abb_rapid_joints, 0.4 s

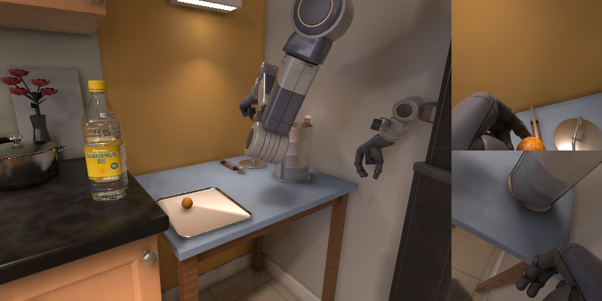R joints -24 -31 -6 125 -10 -68 15, 258 -105 107, -16 -5 -99, 95 26 -17, 25, tips 15 26 124, 23 67 125, 6 67 125, -10 40 66, -21 39 59. L joints 46 23 -54 109 2 -75 55, 546 206 260, 33 -29 -90, -83 -55 -12, 18, tips 15 -23 124, 15 -68 125, 6 -44 68, -10 -41 60, -21 -40 55. Torso joints 696. Base. Camera -450 499 403, 95 -16 -26, -17 -99 0
T_ROB_R: MoveAbsJ [-24.0,-30.8,-5.9,124.8,-10.0,-67.6,14.5], vmax, fine, tool0;
T_ROB_R: g_MoveTo 25.4;
T_ROB_R: Set_thumb [15.1,26.4,124.2];
T_ROB_R: Set_index [23.5,66.5,125.2];
T_ROB_R: Set_middle [5.8,67.1,125.2];
T_ROB_R: Set_ring [-10.3,40.4,66.0];
T_ROB_R: Set_little [-21.3,38.7,59.3];
T_ROB_L: MoveAbsJ [45.5,22.8,-53.8,109.0,2.0,-74.8,55.3], vmax, fine, tool0;
T_ROB_L: g_MoveTo 17.9;
T_ROB_L: Set_thumb [15.3,-22.9,124.3];
T_ROB_L: Set_index [14.9,-67.7,125.5];
T_ROB_L: Set_middle [6.5,-43.8,67.8];
T_ROB_L: Set_ring [-9.5,-40.9,60.3];
T_ROB_L: Set_little [-21.3,-40.2,54.6];
Set_torso [696.5];
Set_base [0.0,0.0,0.0];

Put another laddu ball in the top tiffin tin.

T_ROB_R: MoveAbsJ [-24.0,-30.9,-5.9,124.9,-10.0,-67.5,14.5], vmax, fine, tool0;
T_ROB_R: g_MoveTo 25.3;
T_ROB_R: Set_thumb [15.1,26.2,123.9];
T_ROB_R: Set_index [23.5,67.2,125.9];
T_ROB_R: Set_middle [5.7,67.6,125.3];
T_ROB_R: Set_ring [-10.4,40.5,65.4];
T_ROB_R: Set_little [-20.9,38.7,59.3];
T_ROB_L: MoveAbsJ [15.1,37.6,-51.7,98.2,-15.6,-95.6,89.6], vmax, fine, tool0;
T_ROB_L: g_MoveTo 3.3;
T_ROB_L: Set_thumb [15.3,-28.9,123.3];
T_ROB_L: Set_index [16.1,-61.9,124.2];
T_ROB_L: Set_middle [6.5,-43.8,67.3];
T_ROB_L: Set_ring [-10.5,-41.9,59.3];
T_ROB_L: Set_little [-21.3,-40.2,53.6];
